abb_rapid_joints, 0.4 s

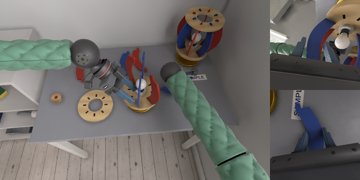R joints 47 10 -70 66 17 -79 -89, 893 22 32, 42 -25 -87, -55 -84 -3, 40. L joints 34 55 -58 115 83 -47 -19, 644 150 211, 14 -71 -69, 88 40 -24, 50. Torso joints 886. Base. Camera 425 -6 697, 42 28 -86, 55 -84 0
T_ROB_R: MoveAbsJ [47.1,9.9,-70.4,66.5,17.3,-78.8,-88.7], vmax, fine, tool0;
T_ROB_R: g_MoveTo 40.1;
T_ROB_L: MoveAbsJ [33.8,55.1,-57.9,115.1,82.8,-46.7,-18.9], vmax, fine, tool0;
T_ROB_L: g_MoveTo 49.7;
Set_torso [885.8];
Set_base [0.0,0.0,0.0];

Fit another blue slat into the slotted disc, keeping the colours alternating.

T_ROB_R: MoveAbsJ [41.7,19.0,-62.7,85.6,20.7,-84.6,-77.4], vmax, fine, tool0;
T_ROB_R: g_MoveTo 34.1;
T_ROB_L: MoveAbsJ [34.3,61.0,-57.8,118.5,86.5,-49.4,-26.8], vmax, fine, tool0;
Set_torso [886.7];
